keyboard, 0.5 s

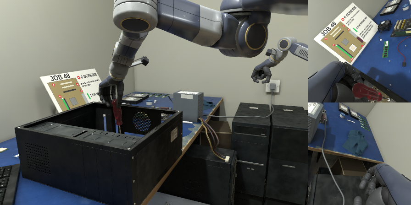R 564 219 1285, 0 100 0, -54 0 84, 8, tips 18 31 106, 18 63 108, 7 43 74, -10 40 66, -22 39 60. L -153 228 931, 1 100 10, 59 7 -80, 22, tips 15 -30 124, 21 -69 125, 3 -65 125, -13 -62 121, -28 -65 109. Base. Camera 411, 0 24 97, 100 2 0

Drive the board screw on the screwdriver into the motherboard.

L> a2 r1 i2 e30 j4 x15
